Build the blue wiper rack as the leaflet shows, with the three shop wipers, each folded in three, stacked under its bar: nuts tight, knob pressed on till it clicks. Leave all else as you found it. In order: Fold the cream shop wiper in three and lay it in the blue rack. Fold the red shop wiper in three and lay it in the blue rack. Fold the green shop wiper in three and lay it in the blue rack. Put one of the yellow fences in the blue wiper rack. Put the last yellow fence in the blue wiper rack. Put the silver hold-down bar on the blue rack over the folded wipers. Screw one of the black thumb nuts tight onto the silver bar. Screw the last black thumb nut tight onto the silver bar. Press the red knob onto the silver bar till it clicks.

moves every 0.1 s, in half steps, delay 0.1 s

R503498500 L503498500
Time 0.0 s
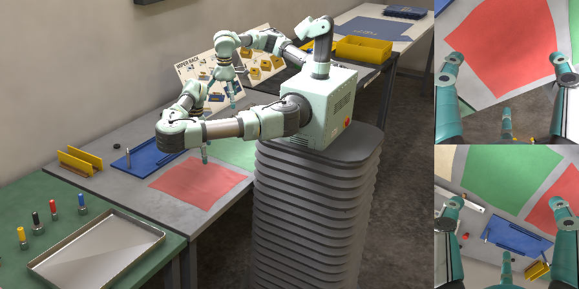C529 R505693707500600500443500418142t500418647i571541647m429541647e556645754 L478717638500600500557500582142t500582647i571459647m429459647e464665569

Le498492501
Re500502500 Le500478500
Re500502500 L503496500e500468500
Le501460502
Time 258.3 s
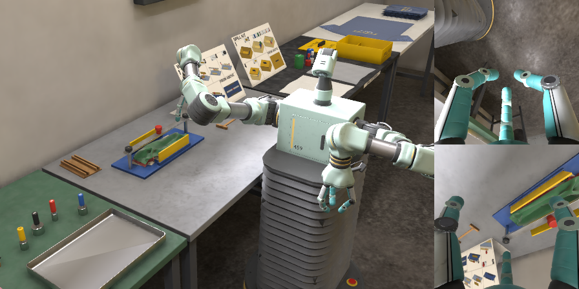C529 R473699691503599513403500523142t500418647i571541647m429541647e486666621 L586714545500600500583500444031t500523647i520488647m479488646e653670535

hold
hold
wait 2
R501498504
hold
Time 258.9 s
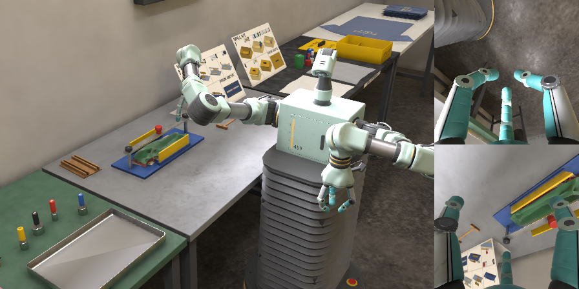C529 R473700691504599513403501523142t500418647i571541647m429541647e487666621 L586714545500600500583500444031t500523647i520488647m479488646e653670535

hold
hold
hold
hold
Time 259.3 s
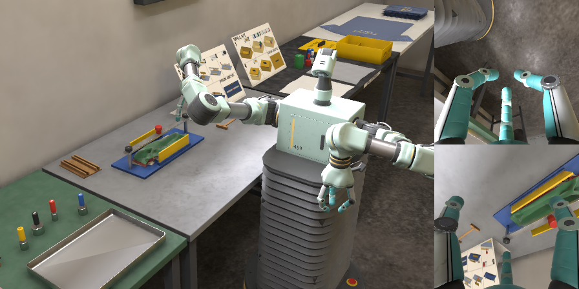C529 R473700691504599513403501523142t500418647i571541647m429541647e486666621 L586714545500600500583500444031t500523647i520488647m479488646e653670535

hold
hold
hold
hold
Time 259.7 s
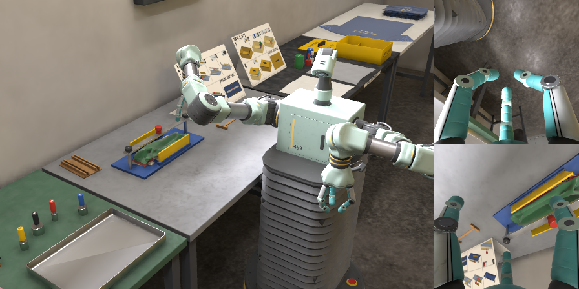C529 R473699691504599513403501523142t500418647i571541647m429541647e486666621 L586714545500600500583500444031t500523647i520488647m479488646e653670535

hold
hold
hold
hold
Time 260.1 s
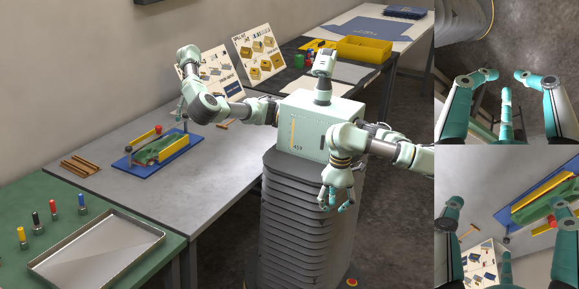C529 R473700691504599513403501523142t500418647i571541647m429541647e486666621 L586714545500600500583500444031t500523647i520488647m479488646e653670535

done
